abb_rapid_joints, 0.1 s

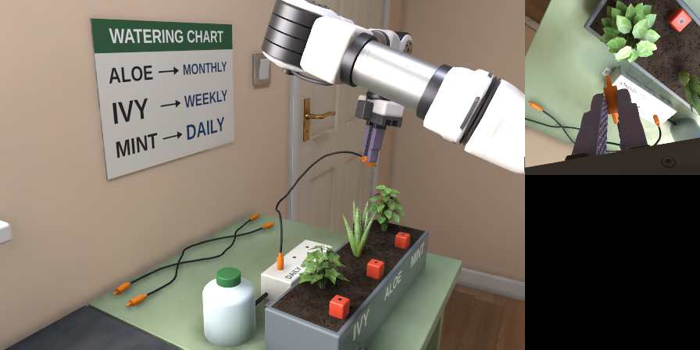R joints -5 110 91 105 76 91 33, 585 -343 255, 11 10 -99, -75 66 -2, 12. Torso joints 676. Base. Camera 275 575 492, 51 -81 -29, -85 -53 0
MoveAbsJ [-5.2,109.9,90.7,104.5,76.0,91.0,32.7], vmax, fine, tool0;
g_MoveTo 11.9;
Set_torso [676.1];
Set_base [0.0,0.0,0.0];

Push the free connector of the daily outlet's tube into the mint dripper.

MoveAbsJ [-3.2,114.2,89.6,114.5,79.4,97.1,33.8], vmax, fine, tool0;
g_MoveTo 0.0;
Set_base [0.0,-0.2,0.0];
